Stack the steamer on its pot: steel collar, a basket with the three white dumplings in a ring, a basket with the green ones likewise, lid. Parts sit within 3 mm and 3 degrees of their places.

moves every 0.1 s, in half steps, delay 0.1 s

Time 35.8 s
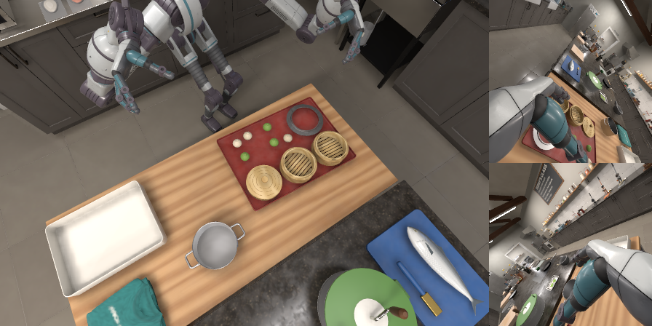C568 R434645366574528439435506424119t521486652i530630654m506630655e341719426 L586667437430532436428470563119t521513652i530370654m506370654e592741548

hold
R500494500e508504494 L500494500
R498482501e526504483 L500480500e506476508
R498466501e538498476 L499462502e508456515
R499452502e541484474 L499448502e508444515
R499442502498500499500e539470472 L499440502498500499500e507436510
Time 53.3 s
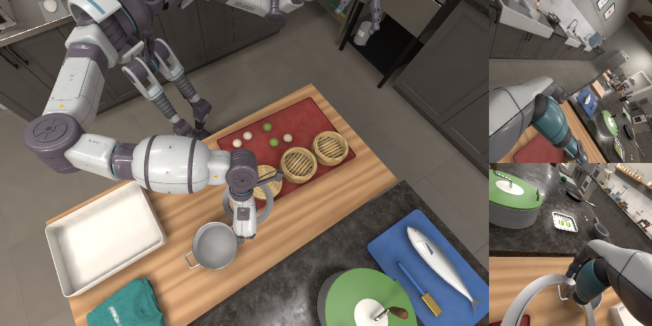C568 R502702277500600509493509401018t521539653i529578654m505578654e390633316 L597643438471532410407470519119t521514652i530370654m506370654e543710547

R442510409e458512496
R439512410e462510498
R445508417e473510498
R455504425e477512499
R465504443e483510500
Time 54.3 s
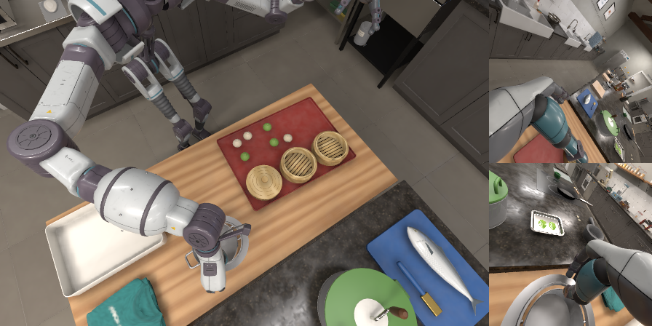C568 R482705245501600510494510401018t521539653i529578654m505578654e377638315 L597642438471532410407470519119t521514652i530370654m506370654e543710547

hold
hold
R489518500
R478540502
R471554501500500500500
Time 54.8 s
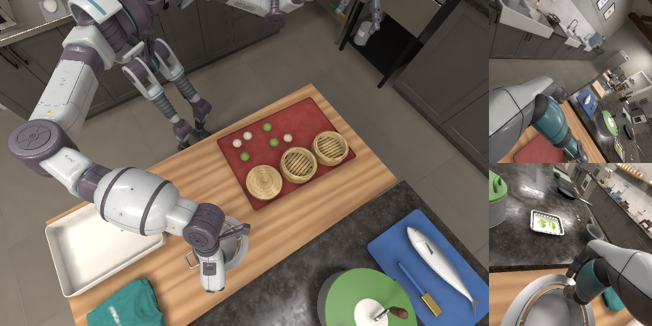C568 R481708246501600510494510401018t521539653i529578654m505578654e377638315 L597642439471532410407470519119t521514652i530370654m506370654e543710547

R470554499498500499500
R474552500
R482546501e489508500
R490536503e496504500
R497528501
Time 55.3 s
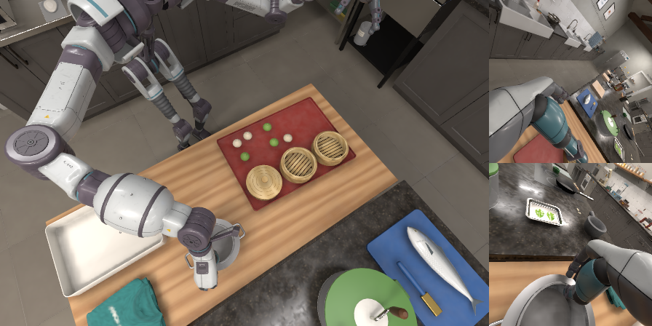C568 R475721246501600509494509401018t521539653i529578654m505578654e371643314 L596642438471532410406470519119t521514652i530370654m506370654e543710547

R497518501
Rt501518494m501494497
hold
hold
R500504500
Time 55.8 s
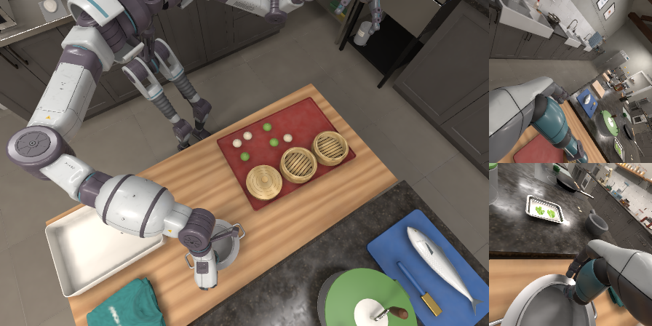C568 R474724246501600509494509401018t521540653i529578654m506578654e371644314 L597642438471532410407470519119t521514652i530370654m506370654e543710547

R498508499499500502500t501513497i500492498m500495499
Rt500505499i500497500m500498500
Rt500499500i500501500m500501500
hold
Ri500501499m500501499
R500504500t500499500i500501500m500501500
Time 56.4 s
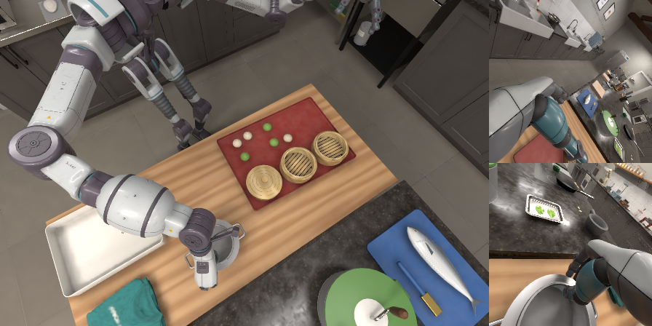C568 R474725246500600508494508401021t521538653i530579655m506579654e371644314 L597642439471532410407470519119t521514652i530370654m506370654e543710547

Rt500497500i500503500m500503500
R500500500t500492500i500507500m500506500
Ri500506500m500506500
Ri500503500m500503500
Rt501499500
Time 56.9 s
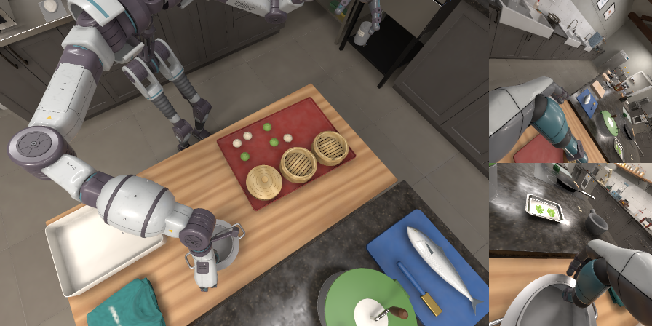C568 R474725246500600508494508401033t521532653i530585654m506585654e371644314 L597642438471532410407470519119t521514652i530370654m506370654e543710547

hold
hold
R505472509499500497500
R516444519500500496500
R533432541499502493500
R549440561499502491500e504478502
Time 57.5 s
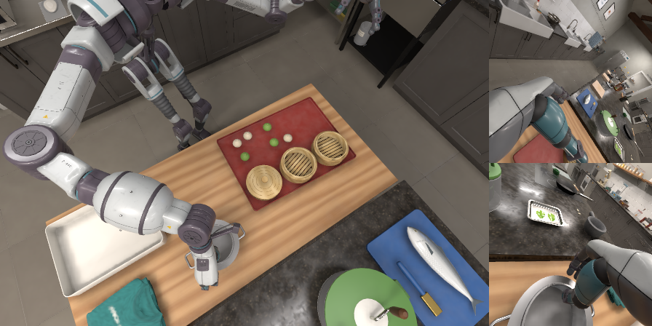C568 R476718248503600508494508401035t522530653i530586654m506585654e370643314 L597642438471532410407470520119t521514652i530370654m506370654e543710547

R559448574497502490500e513476501
R561456577498504488500e517478500
R563462578499504487500
R561470579499504487500
R563474580499504487500
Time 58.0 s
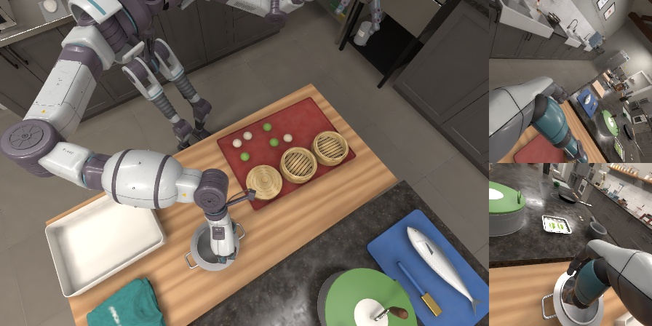C568 R492706268514599505492506401035t522530653i530586654m506585654e373638315 L597643439471532410407470519119t521514652i530370654m506370654e543710547

R564478582497502486500e532488500
R566482583497502486500e534486501
R566486583498504484500e539494501
R566492583498504484500e545498501
R566496583498504484500e547498502
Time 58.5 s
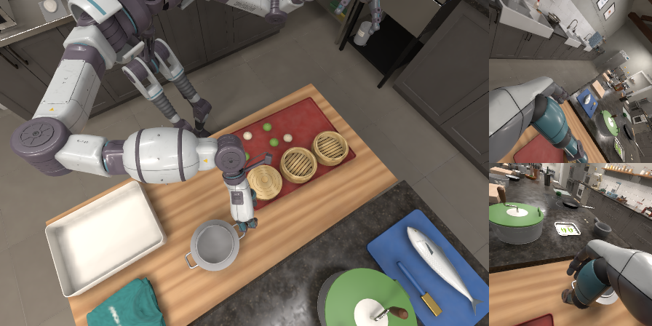C568 R510700290528596502489505401035t522530653i530585654m506585654e381636315 L597642439471532410407470519119t521514652i530370654m506370654e543710547

R566502583498504484500e549502503
R566508583498504484500e557506504
R566510583498504484500e562506506
R563524584497504486500e566514507
R566522581496504483500e565512509
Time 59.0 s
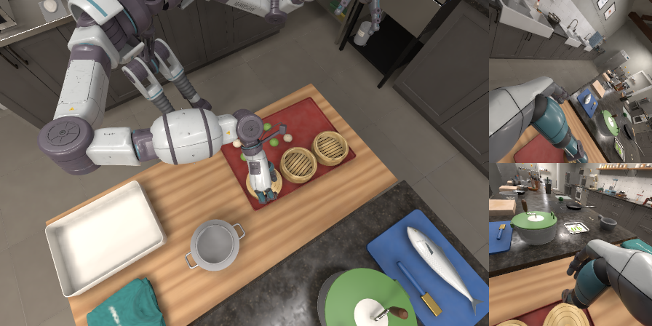C568 R527702312541591498486504401035t522530653i530585654m506585654e395637316 L597643438471532410407470519119t521514652i530370654m506370654e543710547

R563532580498504484500e573520512
R561544579497504486500e574526515
R560546576497502486500e575532518
R559552574498502488500e573534521
R553566567497504490500m500500501e574542524
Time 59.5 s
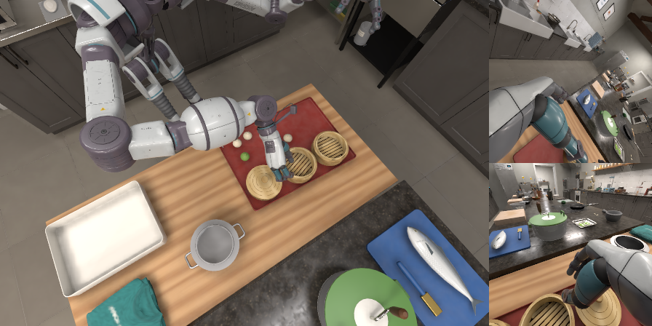C568 R544711333553585494483504401035t522530653i530585654m506585654e414642320 L597642438471532410406470519119t521514652i530370654m506370654e543710547

R548558556498504488500e563538521
R536564549499502493500e553542519
R528550537e539532516
R522532526499500497500e529520514
R509524515e516514509
